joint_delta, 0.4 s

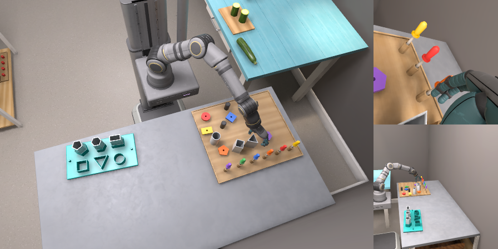R joints -58 44 -38 77 40 33 -21, 552 327 933, 0 0 -100, 87 49 0, 63, tips 12 1 105, 20 77 106, 5 77 105. Torso joints 515. Base. Camera 821 -162 1988, -38 17 -91, 33 94 4

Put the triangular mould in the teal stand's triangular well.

R503520508524546465457466t500517500i500482499m500481500 B500500500
